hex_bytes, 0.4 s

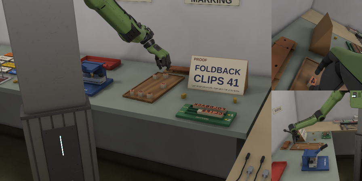R 103 750 1963, 10 99 8, 78 -3 -63, 17, tips 15 25 124, 15 69 125, 6 43 74, -10 40 66. Base. Camera 813, -3 41 91, 100 6 0

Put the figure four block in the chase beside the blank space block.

7F67F18147EC7E7914D36800800800800800800800800800800800800800800800
